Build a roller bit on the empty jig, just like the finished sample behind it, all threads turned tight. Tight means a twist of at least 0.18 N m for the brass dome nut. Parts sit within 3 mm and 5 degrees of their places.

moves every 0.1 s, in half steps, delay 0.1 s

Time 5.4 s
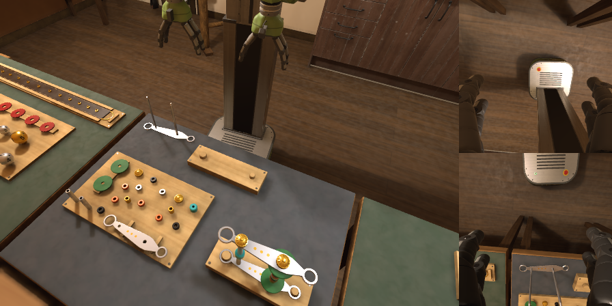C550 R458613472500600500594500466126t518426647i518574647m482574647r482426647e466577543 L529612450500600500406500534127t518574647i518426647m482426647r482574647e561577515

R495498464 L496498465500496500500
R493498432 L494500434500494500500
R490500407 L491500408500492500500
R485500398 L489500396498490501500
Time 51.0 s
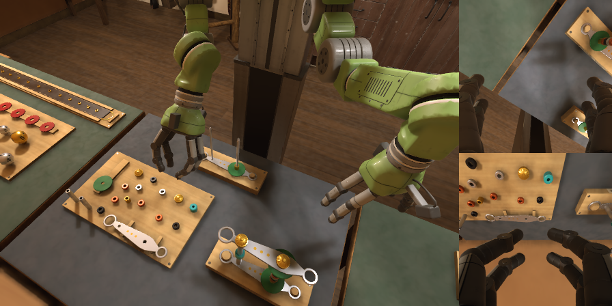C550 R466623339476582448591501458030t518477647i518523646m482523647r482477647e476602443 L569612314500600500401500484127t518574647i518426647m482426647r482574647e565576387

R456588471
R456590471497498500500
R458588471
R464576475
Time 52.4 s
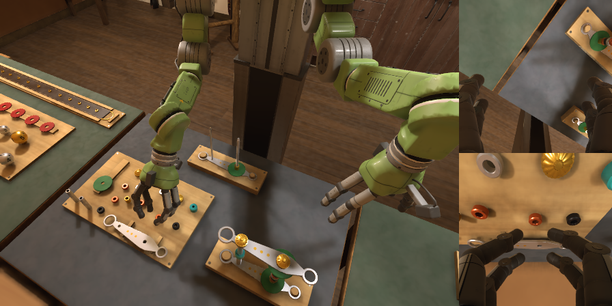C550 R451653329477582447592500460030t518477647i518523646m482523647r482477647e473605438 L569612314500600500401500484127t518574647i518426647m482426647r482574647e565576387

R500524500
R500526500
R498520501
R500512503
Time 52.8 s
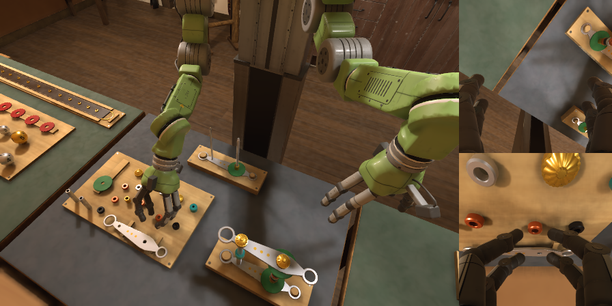C550 R451658328477582448592500460030t518477647i518523646m482523647r482477647e473606438 L569612314500600500401500484127t518574647i518426647m482426647r482574647e565576387

hold
hold
Rt500503500i500498501m500497500r500503500
Rt500505500i500496501m500494500r500506500
Ri500496500
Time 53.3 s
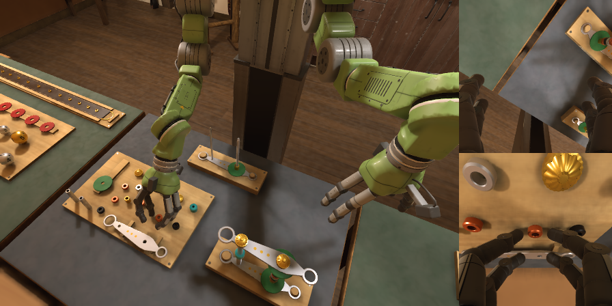C550 R451659328477582447592500460028t518478647i518523647m482522647r482478647e473606438 L569612314500600500401500484127t518574647i518426647m482426647r482574647e565576387

Rt500505500i500495500m500494500r500506500
Rt500505500i500494500m500494500r500506500
Rt500505500m500494500r500506500
Rt500505500i500494500m500494500r500506500
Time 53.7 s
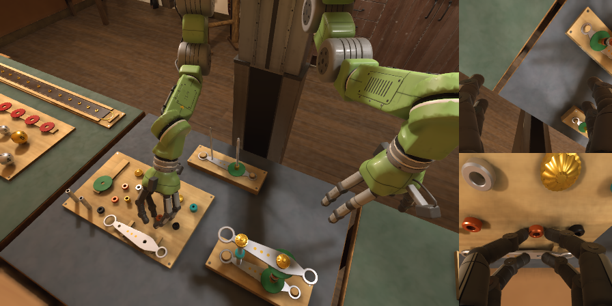C550 R451659328477582447592500460018t518485647i518519647m482515647r482485647e473606438 L569612314500600500401500484127t518574647i518426647m482426647r482574647e565576387

Rt500500499i500499500m500494500r500506500
Rt500499500m500494500r500506500
R497502502i500499499m500494500r500506500
Rt500504499i500494498m500497498r500503498
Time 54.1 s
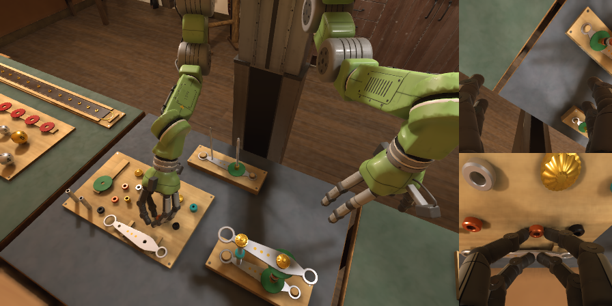C550 R451659328477582447592500460018t518485647i518519647m482508647r482492647e473606438 L569612314500600500401500484127t518574647i518426647m482426647r482574647e565576387

Rt500508498i500488497m500493496r500507496
Rt500509497i500486496m500491495r500509495
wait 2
R500486503
R502468506
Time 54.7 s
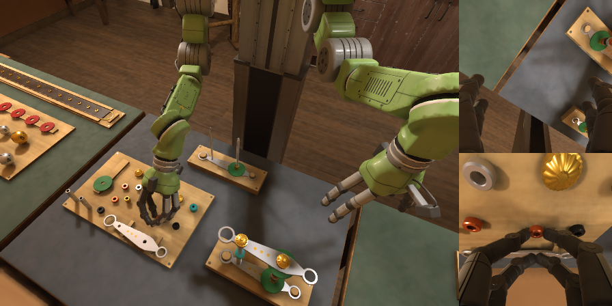C550 R451659328477582447592500460015t518487647i518517647m482506646r482494646e473606438 L569612314500600500401500484127t518574647i518426647m482426647r482574647e565576387

R515442514t500505498i500491497m500495498r500505498
R531426524500502500500t500504499i500494498m500497499r500503499
R540416530
R544412535500502500500t500505498i500493498m500496498r500504498
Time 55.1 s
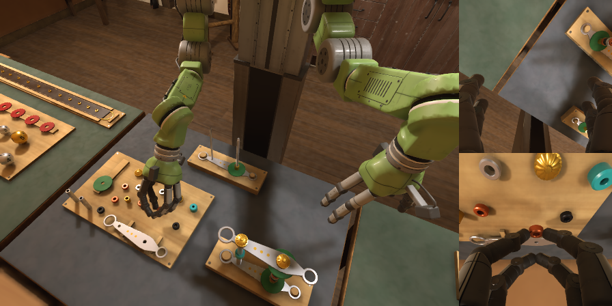C550 R455648331477582447592500460015t518486647i518517647m482506646r482494646e474605440 L569612314500600500401500484127t518574647i518426647m482426647r482574647e565576387

R547414535500502500500t500507497i500492497m500494497r500506497
R548416537500502500500i500490497
R552420539500502500500t500507497i500489496m500493497r500507497
R557424542500504500500t500508497i500488496m500492496r500508496
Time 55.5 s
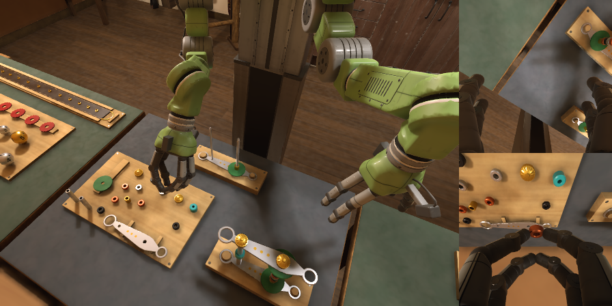C550 R465630338476582447591500459015t518486647i518517647m482506646r482494646e476603444 L569612314500600500401500484127t518574647i518426647m482426647r482574647e565576387

R563436547
R570448553502502499500
R576466558502502499500
R580484560
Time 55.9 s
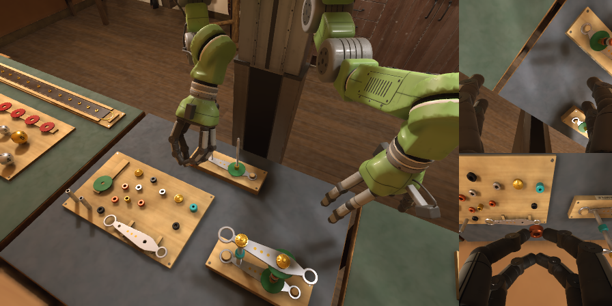C550 R478616348475582448590500457014t518486647i518517647m482506645r482494645e478601447 L569612314500600500401500484127t518574647i518426647m482426647r482574647e565576387

R581496561500502500500
R579502561
R571504554502502499500
R559504545502502499500
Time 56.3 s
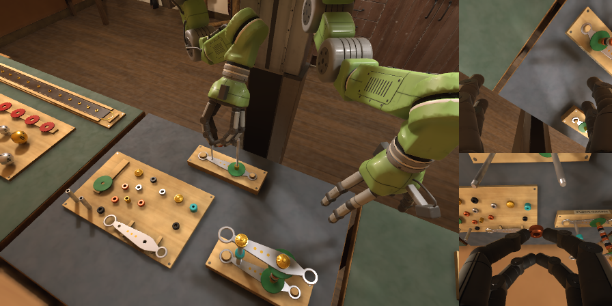C550 R495614361474581448590500456014t518486647i518517647m482506645r482494645e478600452 L569612314500600500401500484127t518574647i518426647m482426647r482574647e565576387

R543504533e501490504 Le500502500
R526502521t500507497i500490496m500494497r500506497
R511500512t500504499i500493498m500497499r500503499
hold
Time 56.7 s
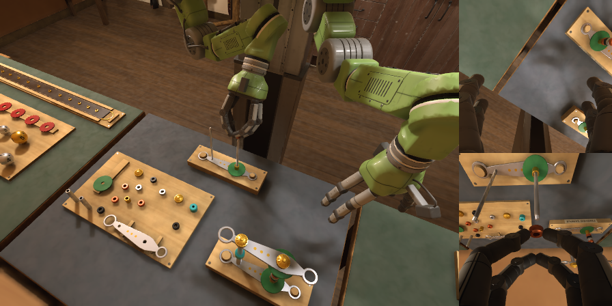C550 R505615367474582449589500455014t518486647i518517647m482506645r482494645e479599453 L569612314500600500401500484127t518574647i518426647m482426647r482574647e565576387

hold
Rt500505498
R500500503
R500510503
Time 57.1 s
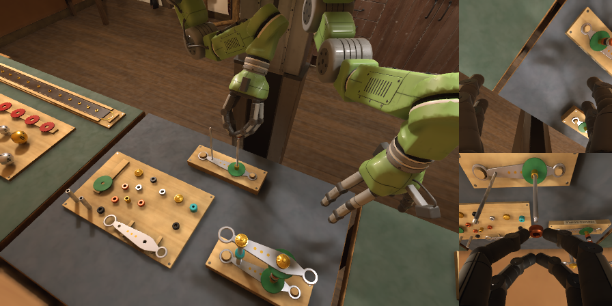C550 R505615368474582449589500455015t518486647i518517647m482506646r482494646e479599453 L569612314500600500401500484127t518574647i518426647m482426647r482574647e565576387

R500518503
R500522503
R500526503
R500536503
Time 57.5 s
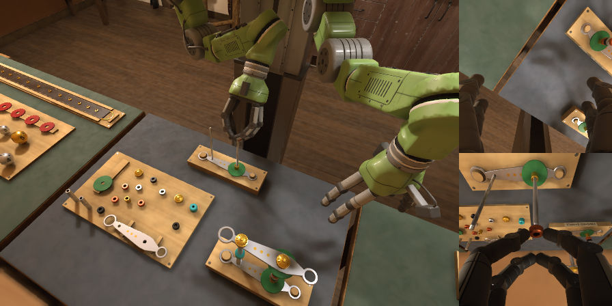C550 R506619368474582449589500455015t518486647i518517647m482506646r482494646e478600454 L569612314500600500401500484127t518574647i518426647m482426647r482574647e565576387

R500552503
R500574503
R500588503
R500586503
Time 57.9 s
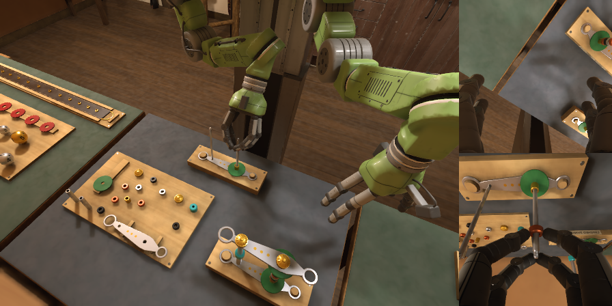C550 R506630368474582449589500455015t518486647i518517647m482506646r482494646e476603457 L569612314500600500401500484127t518574647i518426647m482426647r482574647e565576387

R500572503
R498552504t500506498i500491497m500494498r500506498
R500530503t500505498i500493497m500495498r500505498
R500514503t500502499i500498499m500499499r500501499
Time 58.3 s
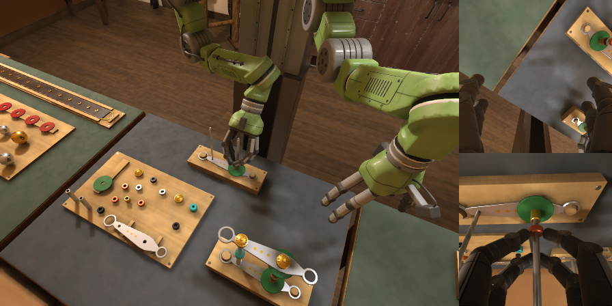C550 R505646368474582449589500455015t518486647i518517647m482506646r482494646e474606459 L569612314500600500401500484127t518574647i518426647m482426647r482574647e565576387

Rt500499500i500501500m500501500r500499500
Rt500498500i500501500m500502500r500498500
Rt500498500i500502500m500502500r500498500
Rt500497500i500503500m500503500r500497500
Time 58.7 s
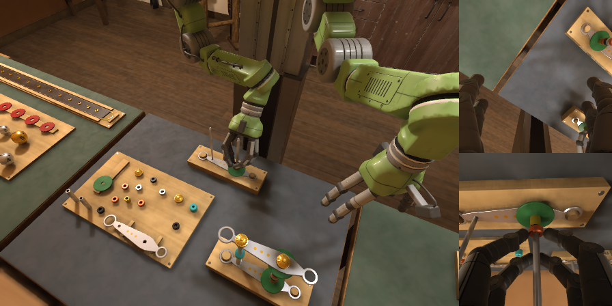C550 R506648368474582449589500455019t518484647i518519647m482508646r482492646e474606459 L569612314500600500401500484127t518574647i518426647m482426647r482574647e565576387

Rt500495500i500505500m500508500r500492500
Rt500493500i500507500m500513501r500487501
Rt500495500i500504500m500512501r500488501
Ri500501500
Rm500504500r500496500
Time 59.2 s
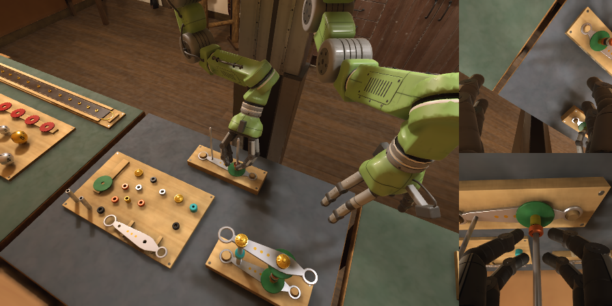C550 R505648368474582449589500455031t518477647i518525647m482519647r482481647e474606459 L569612314500600500401500484127t518574647i518426647m482426647r482574647e565576387

hold
Ri500499500
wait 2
R500482503500502500500
R500462503
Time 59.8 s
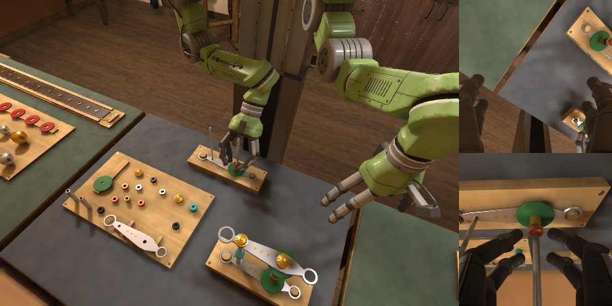C550 R505648368474582449589500455031t518477647i518523647m482523647r482477647e474606459 L569612314500600500401500484127t518574647i518426647m482426647r482574647e565576387

R500434503500504500500
R500410503500506500500
R500396503500506500500
R500394503500506500500
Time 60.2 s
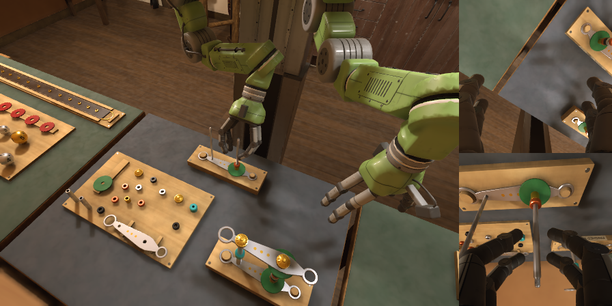C550 R505632368473582450588500452031t518477647i518523647m482523647r482477647e476604457 L569612314500600500401500484127t518574647i518426647m482426647r482574647e565576387

R495404504500506500500
R487418502500506500500
R463444498500506503500
R438470494500506503500
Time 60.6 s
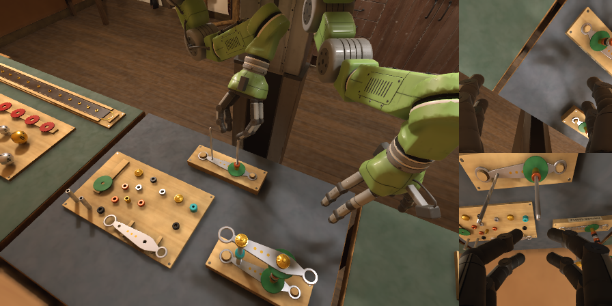C550 R503613368471582451586499449031t518477647i518523647m482523647r482477647e480599452 L569612314500600500401500484127t518574647i518426647m482426647r482574647e565576387

R417488493500506500500
R401496492500506500500
R393498491498506501500
R396500491498506501500
